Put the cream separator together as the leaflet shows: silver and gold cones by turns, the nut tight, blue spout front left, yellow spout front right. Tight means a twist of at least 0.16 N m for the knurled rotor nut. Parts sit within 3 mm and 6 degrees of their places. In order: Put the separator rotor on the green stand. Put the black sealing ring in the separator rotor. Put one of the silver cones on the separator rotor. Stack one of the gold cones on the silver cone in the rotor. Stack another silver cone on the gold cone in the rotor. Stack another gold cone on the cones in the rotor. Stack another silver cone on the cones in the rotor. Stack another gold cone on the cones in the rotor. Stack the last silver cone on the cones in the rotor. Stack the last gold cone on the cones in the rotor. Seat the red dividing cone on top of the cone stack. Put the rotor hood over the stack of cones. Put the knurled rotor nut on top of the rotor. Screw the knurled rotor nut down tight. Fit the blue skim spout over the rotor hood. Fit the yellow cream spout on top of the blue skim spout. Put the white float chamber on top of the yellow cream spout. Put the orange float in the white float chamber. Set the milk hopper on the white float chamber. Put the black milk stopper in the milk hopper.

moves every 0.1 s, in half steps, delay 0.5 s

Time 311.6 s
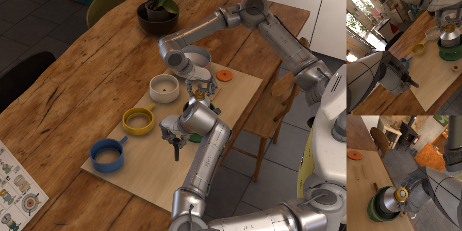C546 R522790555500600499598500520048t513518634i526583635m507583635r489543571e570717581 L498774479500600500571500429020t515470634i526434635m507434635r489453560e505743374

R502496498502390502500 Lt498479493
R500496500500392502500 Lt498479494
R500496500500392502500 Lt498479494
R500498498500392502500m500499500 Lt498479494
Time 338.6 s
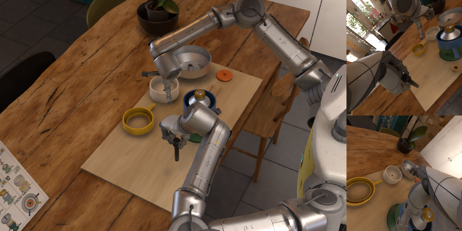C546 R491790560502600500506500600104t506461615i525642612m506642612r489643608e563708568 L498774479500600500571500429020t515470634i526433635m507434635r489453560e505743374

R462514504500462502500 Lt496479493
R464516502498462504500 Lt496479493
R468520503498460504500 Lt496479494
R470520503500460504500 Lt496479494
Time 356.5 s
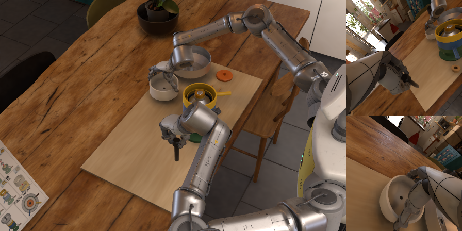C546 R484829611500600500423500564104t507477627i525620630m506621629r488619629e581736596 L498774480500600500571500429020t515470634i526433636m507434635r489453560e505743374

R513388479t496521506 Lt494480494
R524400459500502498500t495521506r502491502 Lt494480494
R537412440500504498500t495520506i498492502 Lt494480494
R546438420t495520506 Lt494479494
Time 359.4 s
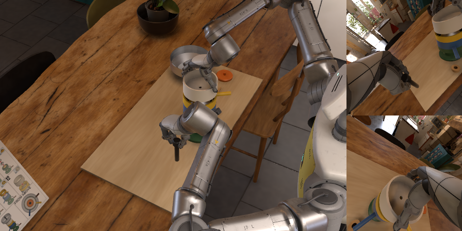C546 R521778554504600499429503571104t507477627i525619630m507621630r489618629e602701589 L498774479500600500571500429020t515470634i526433636m507434635r489453560e505743374

R498500502t494520506r502490502 Lt493480494
R500500500502500502500t494520506 Lt493480494
R502500498504500504500t494520506 Lt493480494
R504502496506500504500t494520506r502489503 Lt493480494
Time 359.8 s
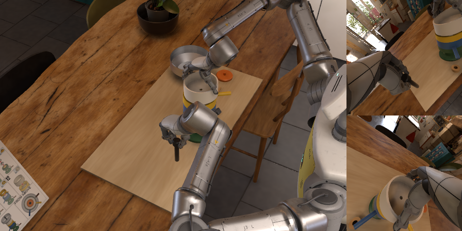C546 R521780554506600499429505571104t507476627i525619630m507621630r489618629e601702589 L498774479500600500571500429020t515470634i526433636m507434635r489453560e505743374

R506502494506500504500t495517505i499495502m500495501r501491503 Lt493479494
R506502494504500504500t498507503i499498501m500498501r501496501 Lt493479494
R504500496t500499500i500500499m500501500r500500499 Lt493480493
R504500496502500502500i500500499m500501499r500501499 Lt493480493i499511496
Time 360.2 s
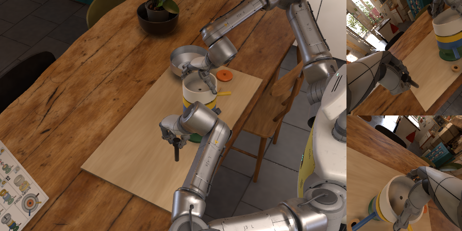C546 R520781555506600499429504571104t507476627i525619630m507621630r489618629e601702589 L498774479500600500571500429020t515470634i526433636m507434635r489453560e505743374

R504502496t500499500i500501499 Lt493480493
Ri500501500m500501499r500501500 Lt493480494
R504500496t500497498i500502499m500502498r500502499 Lt493479494i498509497
R506500494t500493492i499508494m500507494r501504496 Lt493479494
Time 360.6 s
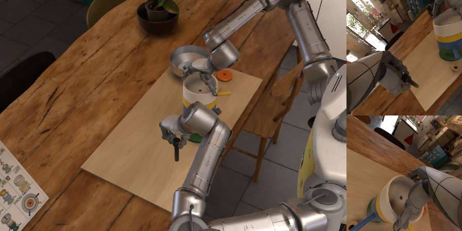C546 R521782554502600503429500571104t507476627i525620630m507621630r488619629e600702589 L498774479500600500571500429020t515470634i526433636m507434635r489453560e505743374

R506500494t499488487i499515488m500514488r501516488 Lt494479493
R506496494t499488489i500516487m500515488r501515487 Lt494479493
R506494494t498480488i500512490m500512490r500513487 Lt494479493
Rt497477488r500506493 Lt494480494
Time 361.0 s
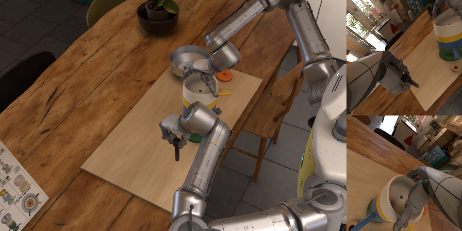C546 R521782554502600503429499571104t507475627i525622628m507623628r488621628e600702589 L499774479500600500571500429020t515470634i527434635m507434635r489453560e505743374

Rt497477489r500506495 Lt494480494
Lt494480494
Rt498484489r500502498 Lt494480494
Lt494480494
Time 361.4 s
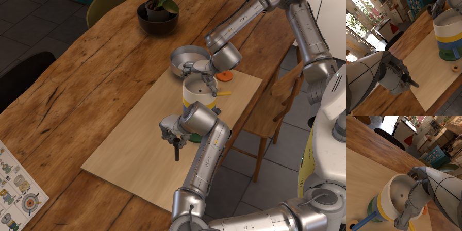C546 R522782553501600503429499571104t508484626i525636617m507637617r489635617e600702589 L498774479500600500571500429020t515470634i527434635m507434635r489453560e505743374

Rt500498497 Lt494479494
Lt494479494
R500494500 Lt494479493i497510497
R498486502 Lt494479493
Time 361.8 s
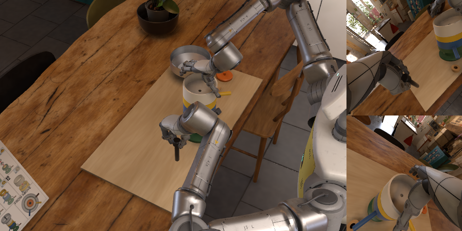C546 R522782553501600503429499571104t506463618i525642612m507643612r489643609e600702589 L498774479500600500571500429020t515470634i527434635m507434635r489453560e505743374

R496476504 Lt494480493
R498462502 Lt494480494
R500452498e512486493 Lt494480494
R502452498e510484490 Lt494480494
R502462498 Lt494480493
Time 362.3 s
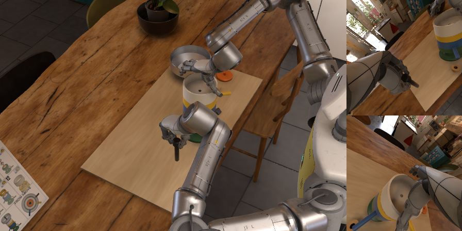C546 R522781553501600503429499571104t506461615i525642612m507643612r489643608e600702589 L498774479500600500571500429020t515470634i526433636m507434635r489453560e505743374

R502480498 Lt494479493
Lt494480494
Lt494480494
Lt494480494
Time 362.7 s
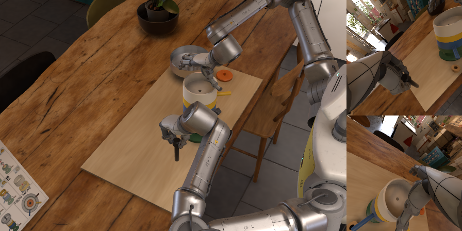C546 R521773554501600503429499571104t506461615i525642612m507643612r489643608e603700588 L498774479500600500571500429020t515470634i526433636m507434635r489453560e505743374

Lt494480494
Rt500504504i498495506m499485507r499494504 Lt494480494
Rt501513511i495486515m498448508r498461514 Lt494480493
Rt502523516i493478518m499418487r498419498 Lt494479493
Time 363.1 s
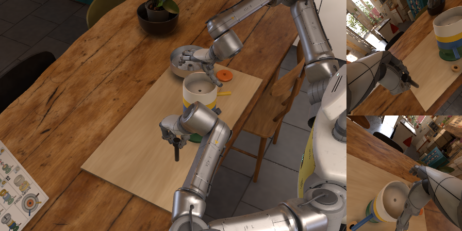C546 R521770554501600503429499571104t506461615i525642612m507643612r489643608e604699588 L498774479500600500571500429020t515470634i526433636m507434635r489453560e505743374

Rt502522513i494474516m501427462r500415468 Lt494480494
Rt502516507i497483508r503446452 Lt494480494
Rm500488480 Lt494480494
Rm501497494 Lt494480494
Rr500499496 Lt494480494
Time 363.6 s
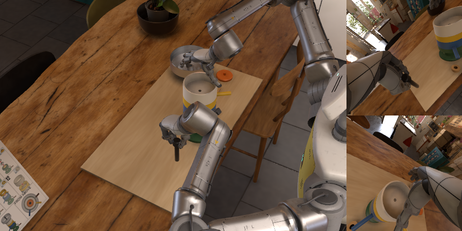C546 R521770554501600503429499571104t506469623i521634623m505605621r487616620e604699588 L498774479500600500571500429020t515470634i526433636m507434635r489453560e505743374

Rr500500498 Lt494480494
R502498500t501504501i500495501m500500499 Lt494479493
R513498517t501507501i499491501 Lt494479493
R526498539t502510501i500489501 Lt494480494
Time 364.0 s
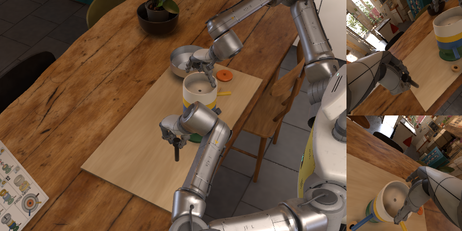C546 R521770554501600503429499571074t509489633i517612634m506548582r489544574e604699588 L498774479500600500571500429020t515470634i526433636m507434635r489453560e505743374

R541498562t502510500i500489500 Lt494480494
R552498580t502510500i500489500 Lt494480494
R556504589t502510500i500489500 Lt494480494
R554510591t502511500i500490500 Lt494480494
R548518590502506500500t502511500i500490500 Lt494480494
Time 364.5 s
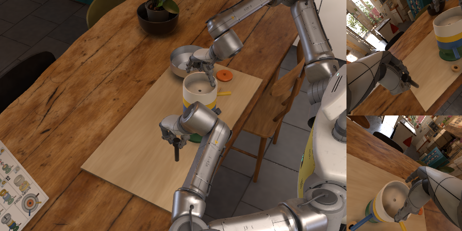C546 R522770555501600503429499571067t509494634i516607635m507547580r489543572e606699589 L498774479500600500571500429020t515470634i526433636m507434635r489453560e505743374

R544526588500510500500t502510500i500490500 Lt494480494
R540534586500514500500t502509500i500489500 Lt494480493
R538540586500516500500t501508500i500495500 Lt494480493
R536546584500518500500t501507500i500495500 Lt494480494
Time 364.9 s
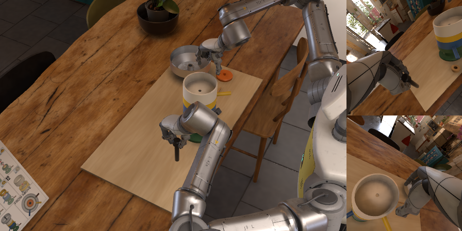C546 R531770571501600503429499571047t511507634i516592635m507547580r489543572e623709597 L499774479500600500571500429020t515470634i526433636m507434635r489453560e505743374

R534550584502518500500t499499500 Lt494480494i498511496
R532552584502518502500t500507499i501487498m500500498r500500498 Lt494480494
R532550582500518502500t500501500i500499500m500500501r500500499 Lt494480494
R532552580500518502500i499500500m500500501 Lt494479494
